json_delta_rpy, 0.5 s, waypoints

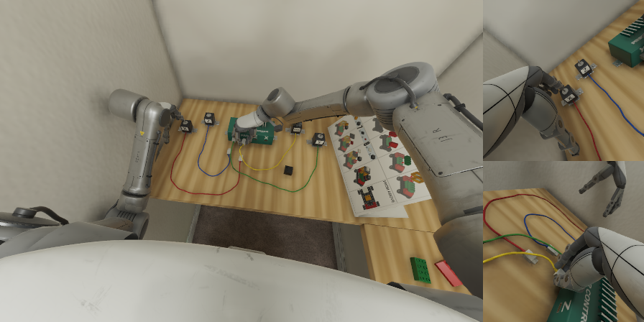R 604 87 40, -3 8 -100, -19 98 9, 11, tips 16 34 135, 26 60 136, 7 61 137, -11 44 65. L 558 353 121, 0 0 -100, -100 0 0, 104, tips 9 10 133, 25 -112 135, 6 -113 135, -11 -113 131. Camera 124 13 664, 52 9 -85, 17 -99 0

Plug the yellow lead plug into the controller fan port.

{"right": {"position": {"x": 5.0, "y": -5.1, "z": 0.0}, "rotation": {"roll": -0.4, "pitch": -0.4, "yaw": 6.2}, "grip": 0.00, "thumb": {"thumb_x": 1.0, "thumb_y": 6.1, "thumb_z": -1.2}, "index": {"index_x": -0.7, "index_y": -3.6, "index_z": -1.7}, "middle": {"middle_x": -0.2, "middle_y": -4.5, "middle_z": -1.9}, "ring": {"ring_x": 0.0, "ring_y": -0.4, "ring_z": 3.4}}, "left": {"position": {"x": 0.5, "y": -0.2, "z": 0.0}, "rotation": {"roll": 0.1, "pitch": 0.0, "yaw": 0.0}}}
